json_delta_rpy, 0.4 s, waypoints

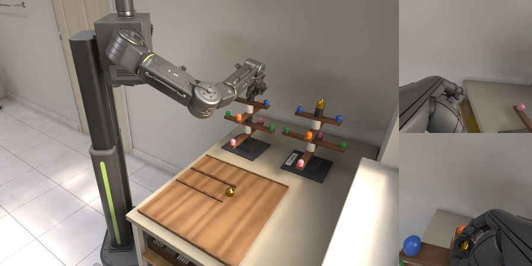R 562 14 277, -23 33 -91, 81 59 1, 23, tips 13 20 104, 20 55 105, 5 56 105, -8 36 47, -18 35 43. L 370 260 200, 61 -61 -51, -63 -76 16, 81, tips 13 10 103, 18 -89 104, 3 -90 105, -11 -90 102, -24 -88 86. Base. Camera 257 -1151 742, 5 87 -49, 100 -6 -1

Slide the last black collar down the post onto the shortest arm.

{"right": {"position": {"x": 0.1, "y": -0.2, "z": 0.2}, "grip": 0.33, "thumb": {"thumb_x": 0.0, "thumb_y": -1.1, "thumb_z": 0.0}, "index": {"index_x": -0.2, "index_y": 2.3, "index_z": 0.1}, "middle": {"middle_x": 0.0, "middle_y": 2.3, "middle_z": -0.1}, "ring": {"ring_x": -0.1, "ring_y": -0.7, "ring_z": 0.6}, "little": {"little_x": 0.2, "little_y": 0.1, "little_z": 0.1}}, "left": {"position": {"x": 0.2, "y": 0.0, "z": -0.1}, "rotation": {"roll": 0.1, "pitch": 0.0, "yaw": 0.0}}}
